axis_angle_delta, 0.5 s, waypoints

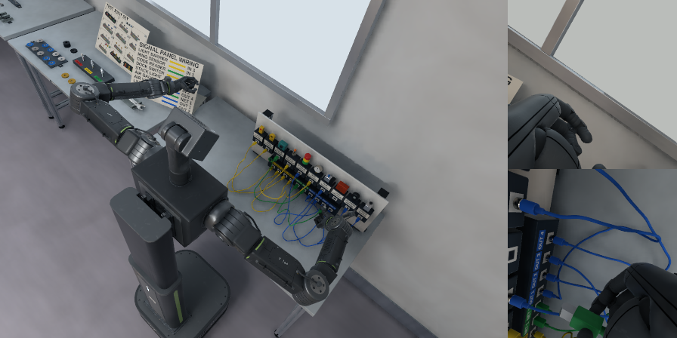R 509 -344 188, 49 85 -22, 2 -26 -97, 5, tips 16 25 91, 16 46 93, 6 38 53, -9 36 47, -18 35 43. L 506 399 389, 56 -79 -26, -82 -58 0, 14, tips 14 -21 91, 14 -58 91, 5 -37 62, -8 -33 56, -18 -33 50. Base. Camera -319 -475 1390, 52 31 -79, 64 -75 13

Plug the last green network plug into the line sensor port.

right position: 6.6 -0.3 -3.3; rotation: 0.97 0.12 -0.20 13.6; gripper: 0.0; thumb: 0.1 1.1 -0.5; index: 0.2 -1.3 -0.9; middle: 0.0 0.0 0.0; ring: 0.0 0.0 0.0; little: 0.0 0.0 0.0
left position: 0.0 0.0 0.0; rotation: 0.23 0.89 0.39 0.4; gripper: 1.5; thumb: 0.0 0.0 0.0; index: 0.0 -0.2 0.0; ring: 0.0 0.0 0.0; little: 0.0 0.0 -0.1
base: 0.0 0.0 0.0
